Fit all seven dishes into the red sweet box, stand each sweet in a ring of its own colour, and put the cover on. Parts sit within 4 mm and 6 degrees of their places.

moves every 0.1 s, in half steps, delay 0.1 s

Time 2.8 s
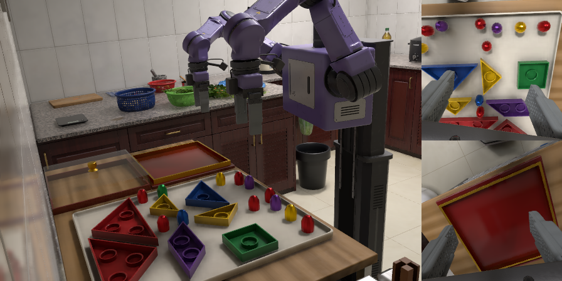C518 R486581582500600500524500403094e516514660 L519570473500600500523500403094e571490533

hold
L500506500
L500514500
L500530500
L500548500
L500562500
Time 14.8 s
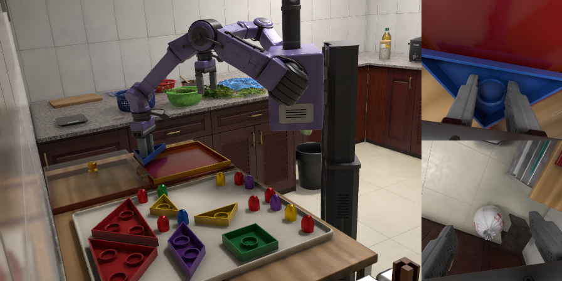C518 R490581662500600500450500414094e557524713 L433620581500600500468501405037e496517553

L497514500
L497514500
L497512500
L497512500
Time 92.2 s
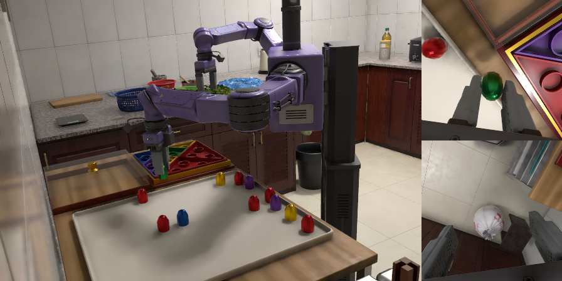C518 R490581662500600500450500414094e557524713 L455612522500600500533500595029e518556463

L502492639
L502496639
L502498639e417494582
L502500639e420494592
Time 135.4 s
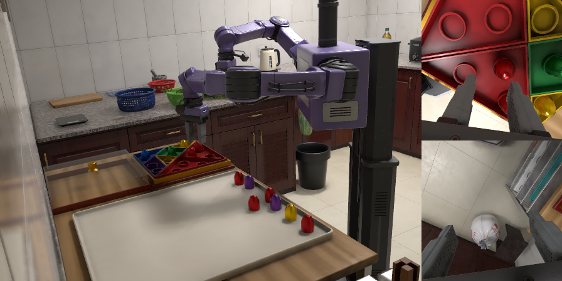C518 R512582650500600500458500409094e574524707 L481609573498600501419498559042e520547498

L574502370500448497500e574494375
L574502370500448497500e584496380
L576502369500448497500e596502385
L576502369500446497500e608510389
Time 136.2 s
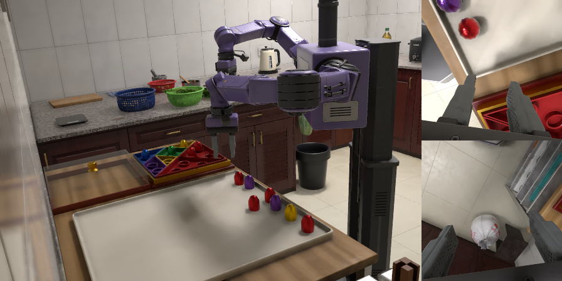C518 R513581650500600500458500409094e574524707 L504610532499600501400499505042e549547461

L541524433500472497500
L525524456498482499500
L511518476
L506510489
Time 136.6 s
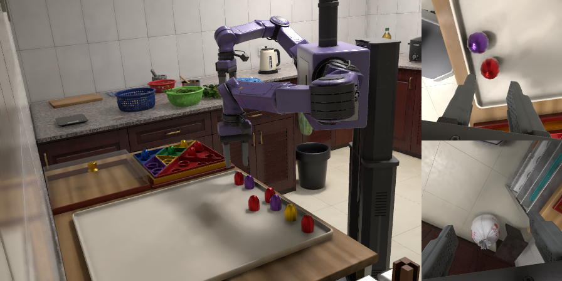C518 R513581649500600500458500409094e574524707 L512613520499600501401499487042e564552454

L501504496498498499500
L501502498
hold
hold
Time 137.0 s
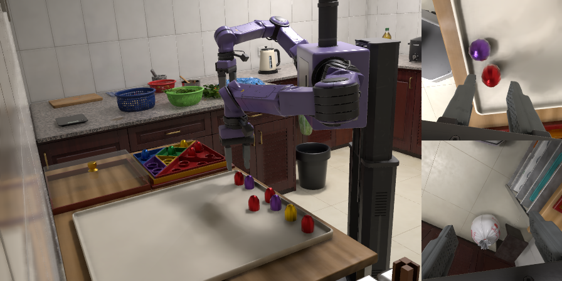C518 R513581650500600500458500409094e574524707 L512614519500600500401500485042e565552453

L500506500
L500512500
L500522500
L501530498501498498500
L501532498
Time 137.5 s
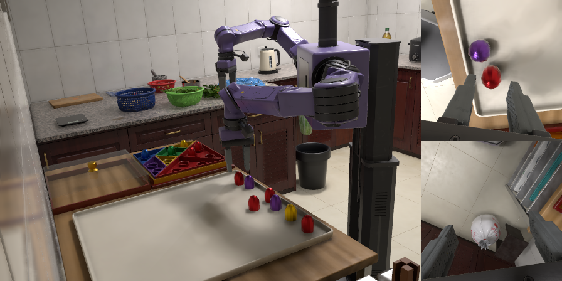C518 R513581650500600500458500409094e574524707 L512616519500600500401500485042e564552453

L502530501
L500522500
L500516500
hold
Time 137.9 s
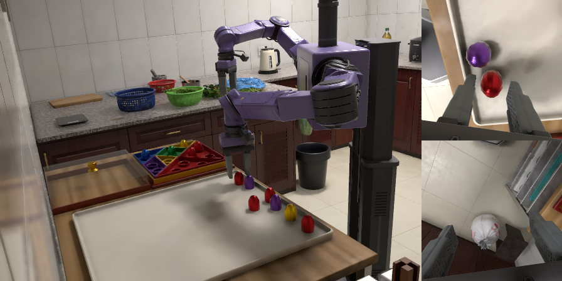C518 R513581650500600500458500409094e574524707 L513621519500600501401500484042e564553453

hold
hold
L502500501500500500483
hold
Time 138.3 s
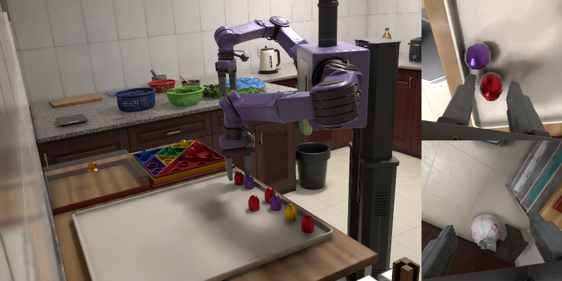C518 R513581650500600500458500409094e574524707 L513622519500600501401500484042e564553453

hold
L500500500
L499498502
L495490503
L486476512
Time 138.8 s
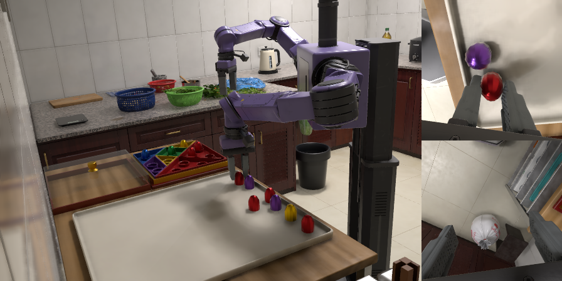C518 R513581650500600500458500409094e574524707 L513622519500600501401500484029e564553453

L468460528
L447448547
L425444569e405468552
L410450585e393466568
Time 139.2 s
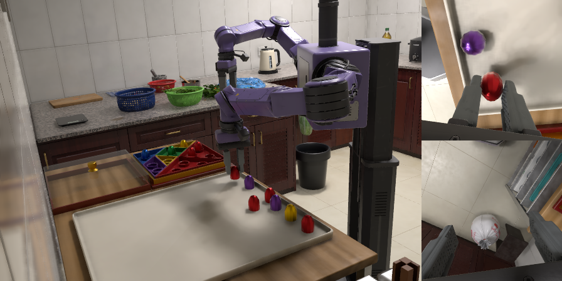C518 R513581649500600500458500409094e574524707 L509617522500600500401500484029e558551456

L400466594
L396480599
L396490599
L396496599
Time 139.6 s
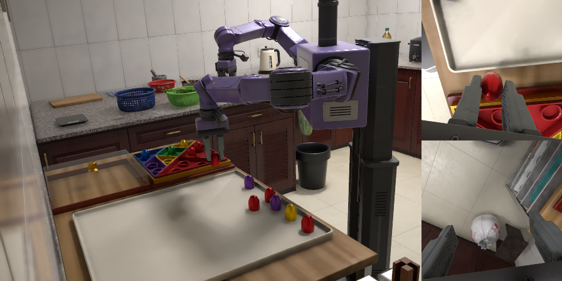C518 R512582650500600500458500409094e574523707 L493610536501600500401501484029e541545467

L399500596e420498608
L405504588500500503500e432510602
L419510574
L436514559
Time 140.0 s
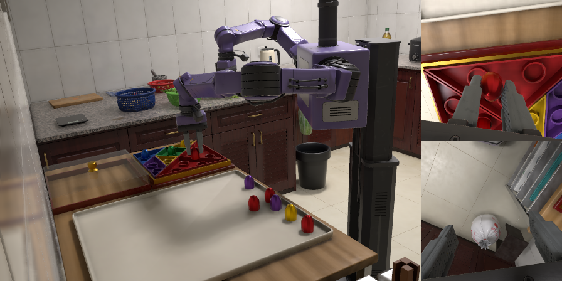C518 R513582650500600500458500409094e574524707 L477610551501600500401501484029e527544484

L456516539
L475516521
L488510509
hold
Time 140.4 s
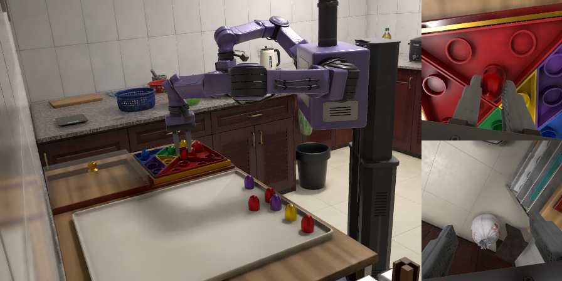C518 R512582650500600500458500409094e574523707 L468612559501600500401501484029e521546494

hold
hold
L500508500
L500514500
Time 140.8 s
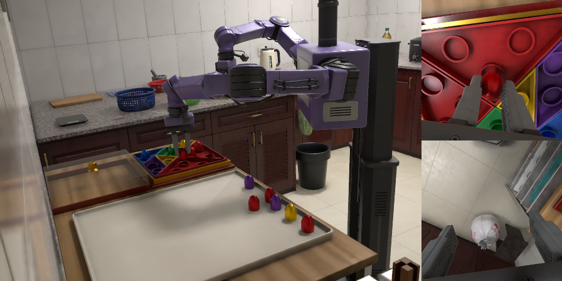C518 R513581650500600500458500409094e574523707 L468613559500600500401500484029e521546495

L500522500
L500528500
L500528500
L500524500
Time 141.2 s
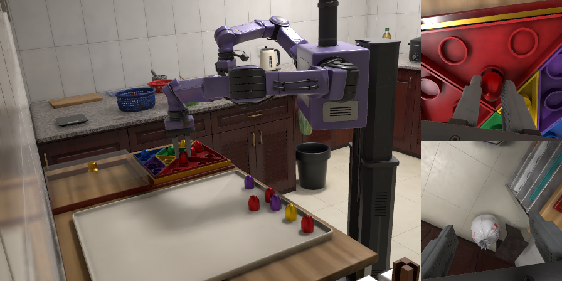C518 R513581650500600500458500409094e574523707 L468616559500600500401500484029e521547495

L500518500
L501512498
hold
L500502500500500500510
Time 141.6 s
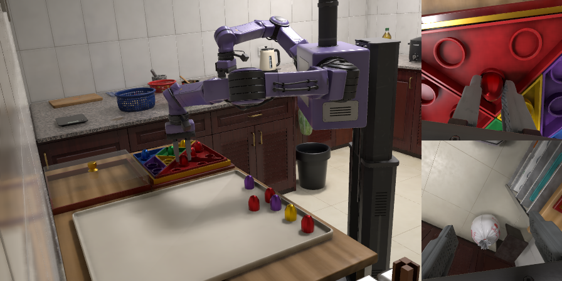C518 R513581650500600500458500409094e574523707 L468619559500600500401500484029e520549495

L500502500500500500508
hold
hold
L500498500
L500490500
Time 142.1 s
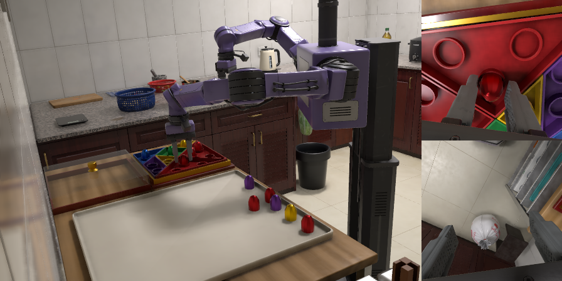C518 R512582650500600500458500409094e574523707 L468620559500600500401500484037e520549495

L501478498
L502464497e505492491
L506456492e507484488
L520460481e514482473
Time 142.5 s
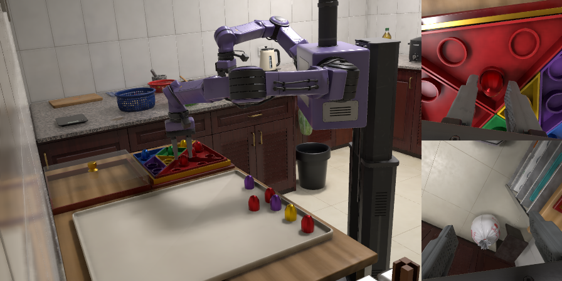C518 R512581650500600500458500409094e574523707 L468616559500600500401500484037e521548495

L539468464e523480455
L563482440e540490424
L582490419
L597498406
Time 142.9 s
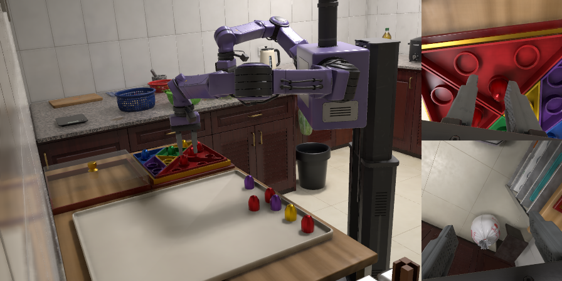C518 R512582650500600500458500409094e574524707 L474611553500600500401500484037e524545488

L605500399500500500505
L608500399
L609500398e606520398
L609500398
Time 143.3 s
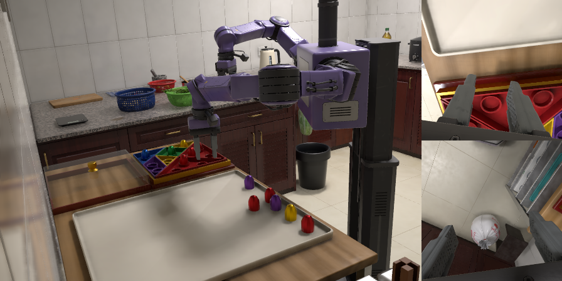C518 R513581650500600500458500409094e574524707 L491611537499600500401499484042e537545471

L609502398
L607502401
L600504406
L585510422
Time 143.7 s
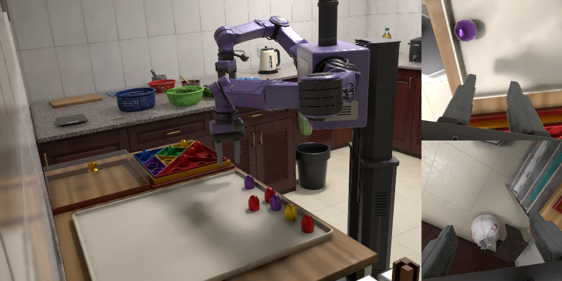C518 R513582649500600500458500409094e574523707 L508611521499600501401499484042e557549456

L567514438
L546518458
L528516474
hold
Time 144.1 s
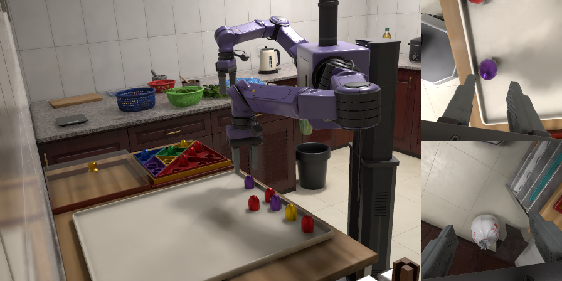C518 R513581649500600500458500409094e574523707 L518613512499600501401499484042e575555450

L507506495
hold
hold
hold
L500506500
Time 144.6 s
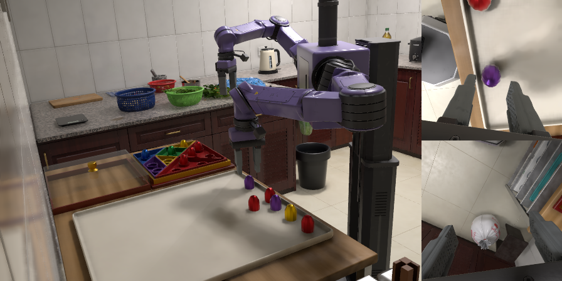C518 R513581650500600500458500409094e574523707 L519614511499600500401499484042e578556450

L500512500
L502524501498500499500
L503530500
L501532498
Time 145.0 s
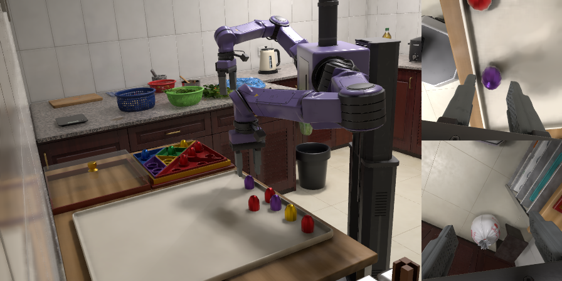C518 R513581650500600500458500409094e574523707 L520616511500600500401500484042e578556450

L500530500
L500524500
L500516500
hold
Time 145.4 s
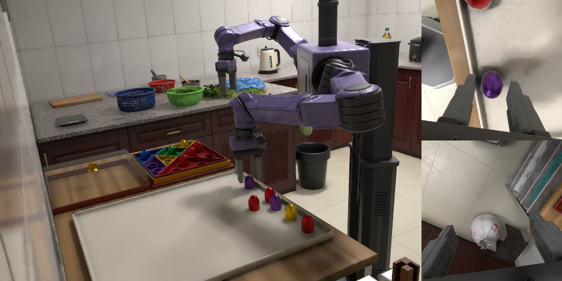C518 R513581650500600500458500409094e574523707 L520621511500600499401500484042e577556450

hold
hold
L500500500500500500483
hold
hold
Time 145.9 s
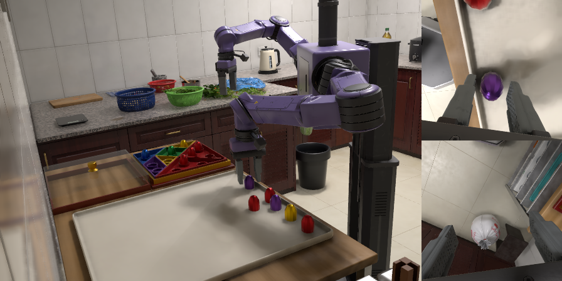C518 R513581650500600500458500409094e574523707 L520622510500600499401500484041e577556450

hold
L499498502
L495490503
L487476510
L464460523
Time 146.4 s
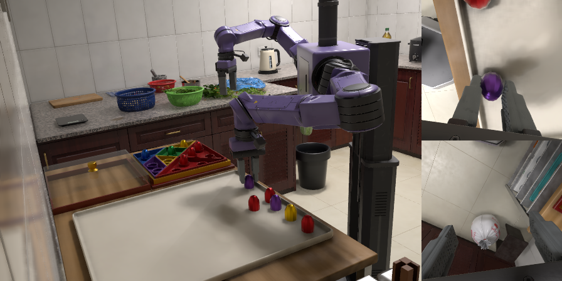C518 R513581650500600500458500409094e574523707 L519621511500600499401500484029e576556450

L440448537
L415444553
L397448566e380458548
L388464574
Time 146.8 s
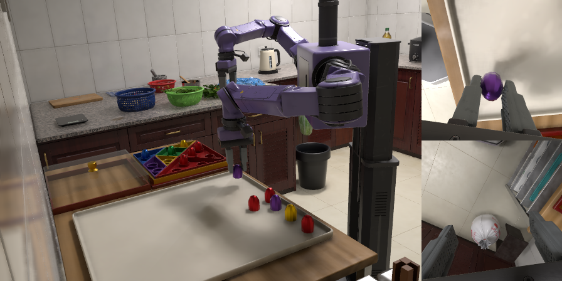C518 R513581649500600500458500409094e574523707 L510613516500600499401500484029e566552453

L382478578
L381490579
L381498579
L380500578e401494593
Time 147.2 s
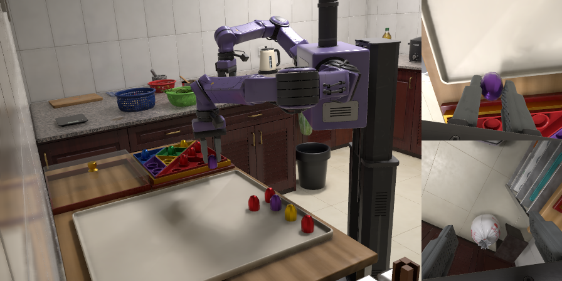C518 R513581650500600500458500409094e574524707 L491610528501600499401501485029e546546463

L380502578
L380502578
L381502577
L381500577
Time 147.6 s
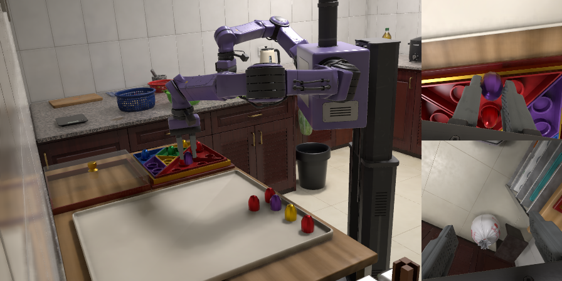C518 R512581650500600500458500409094e574524707 L471610540501600499401501484029e530544479

L381502574e438522627
L385502572
L391506567
L410512556
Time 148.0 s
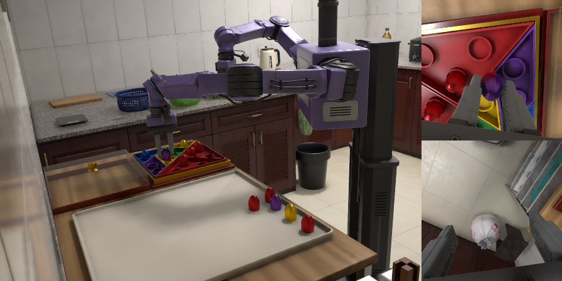C518 R512581650500600500458500409094e574523707 L452610552501600499401501485029e519546499

L430518544
L455518528500500503500
L473518515
hold
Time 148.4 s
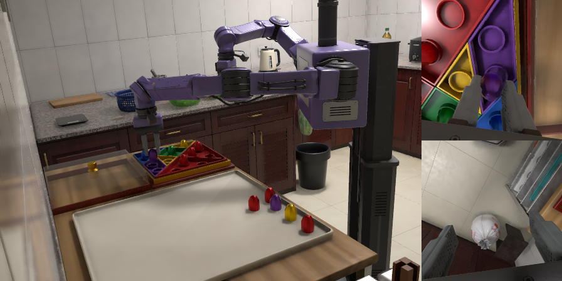C518 R512582650500600500458500409094e574523707 L441612559501600500401501484029e515551519

hold
hold
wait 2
L498506499
L498512496
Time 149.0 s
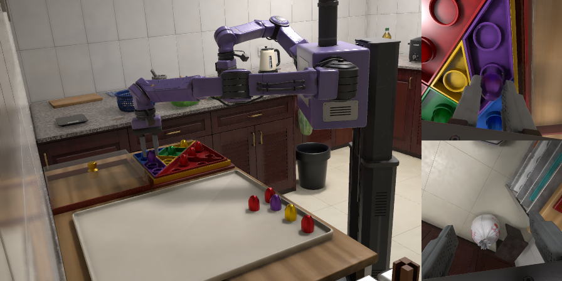C518 R513582650500600500458500409094e574523707 L440613560500600500401500485029e515552522

L500522497
L498526499
L500526500
L500522500
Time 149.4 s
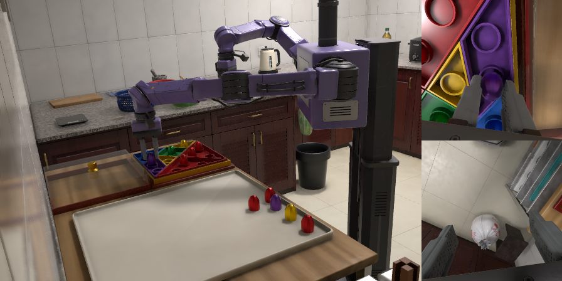C518 R513582650500600500458500409094e574523707 L440616559500600500401500485029e515554522

L500516500
L500510500
L501506498
L501502498500500500510
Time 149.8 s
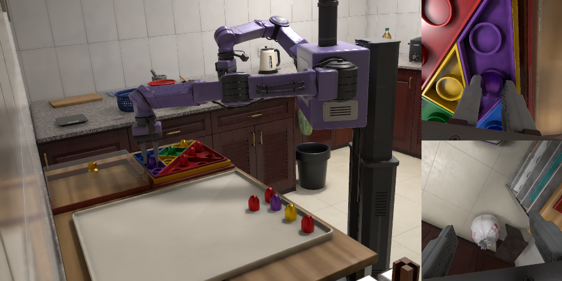C518 R512581650500600500458500409094e574523707 L440619559500600500401500484029e515555523

L501502498500500500508
L500498500
L500490500
L500478500
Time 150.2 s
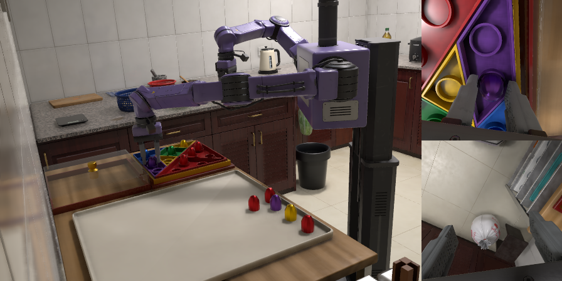C518 R513581650500600500458500409094e574523707 L440619559500600500401500485037e515555523

L501464498
L504456495
L518458484e502478453
L536468470
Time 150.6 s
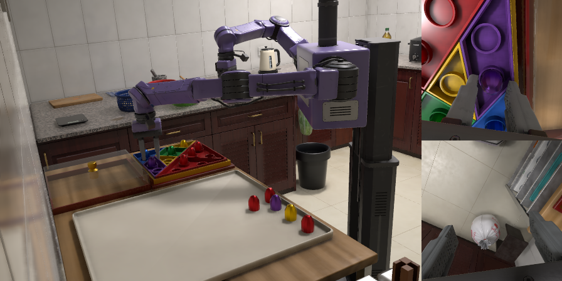C518 R512582650500600500458500409094e574523707 L440615559500600500401500485037e515553522

L562480447
L586490430
L604496417e547474344
L615500410501500498505e559482348
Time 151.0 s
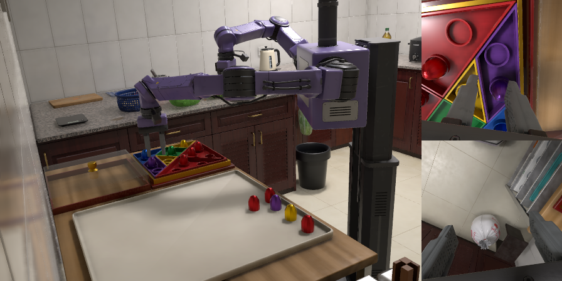C518 R512582650500600500458500409094e574523707 L448611553500600499401500485037e517548506

L619500408e570490357
L619500408e579494368
L619500408e585500379
L617502407
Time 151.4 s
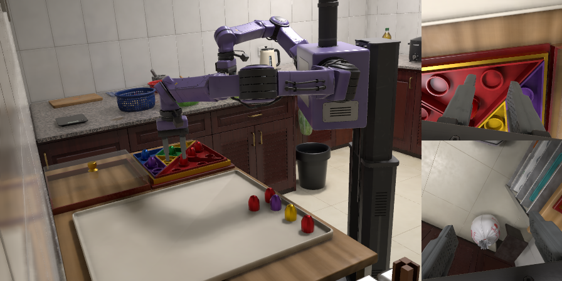C518 R512581650500600500458500409094e574524707 L466610538499600500401499485042e528546482

L618502405
L617502407
L619502408
L619502408
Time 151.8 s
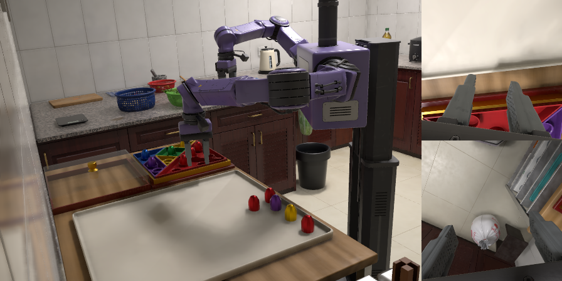C518 R513582650500600500458500409094e574523707 L485611524499600500401499485042e544546464

L617502407
L617500407
L617502407
L616502408
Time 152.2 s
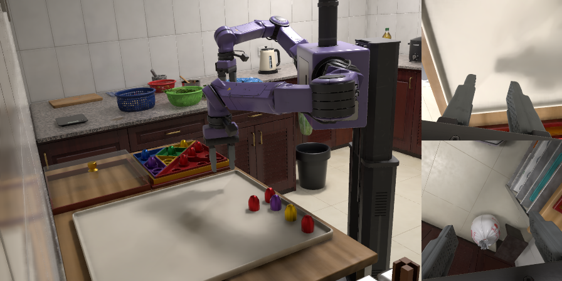C518 R513582650500600500458500409094e574523707 L503611509499600500401499485042e566552453

L613504411
L607504416e657556504
L590510428e637546514
L571516442e610532518
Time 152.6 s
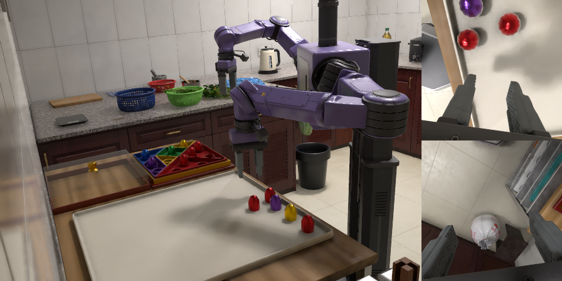C518 R513581649500600500458500409094e574523707 L521611495499600501401499484042e592562450

L549518460
L530518475
hold
L505506494500500500500
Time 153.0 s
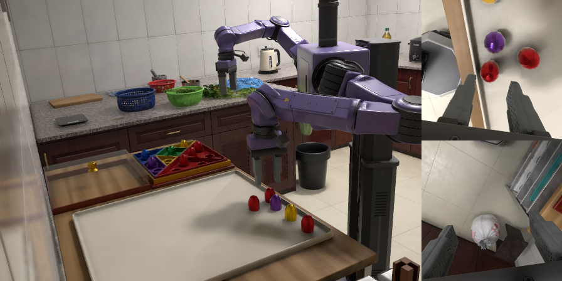C518 R513581650500600500458500409094e574524707 L531613488500600500401500485042e607566453

hold
hold
hold
L502506501
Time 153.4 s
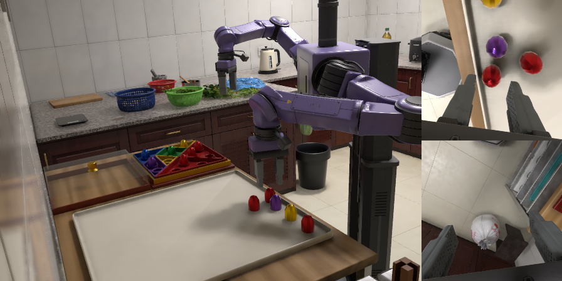C518 R513581650500600500458500409094e574524707 L532614487500600500401500485042e608567453

L502514501
L502524501
L500530500
L500532500
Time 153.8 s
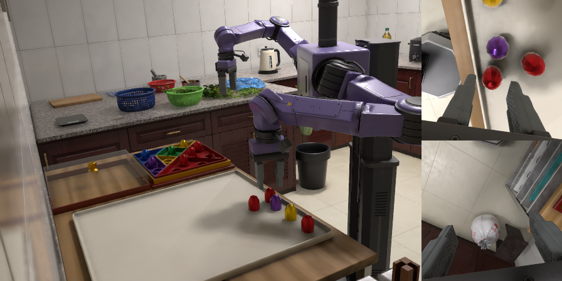C518 R513581650500600500458500409094e574524707 L532617487500600500401500484042e609567453

L500530500
L500522500
L500516500
hold
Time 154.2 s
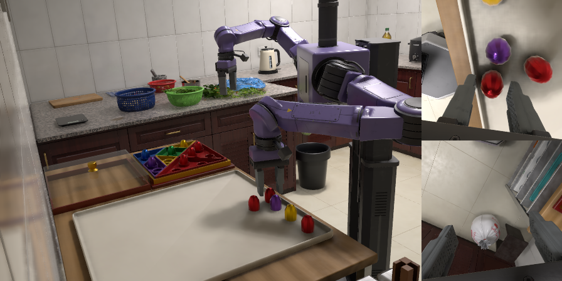C518 R513581650500600500458500409094e574524707 L532621487500600500401500485042e609567453

hold
hold
L500500500500500500483
hold
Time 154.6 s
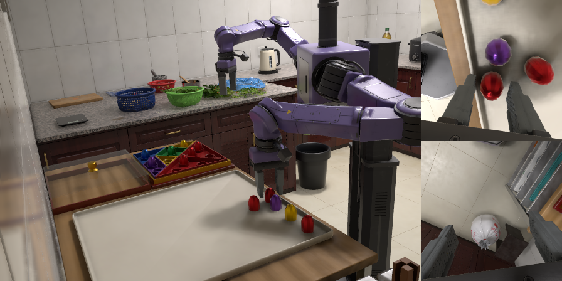C518 R513581650500600500458500409094e574524707 L532622487500600500401500485042e609567453

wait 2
L502498501
L498490506
L493478515
L480460538
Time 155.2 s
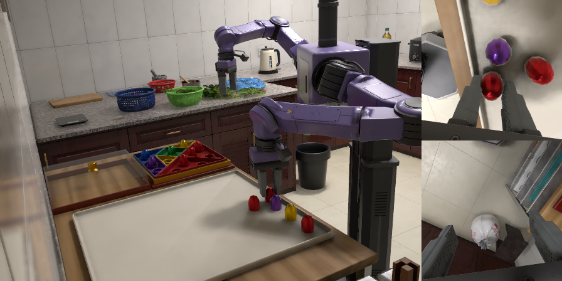C518 R513581650500600500458500409094e574524707 L532621487500600500401500484029e608567453

L466446562
L452444590
L442450609
L437466621
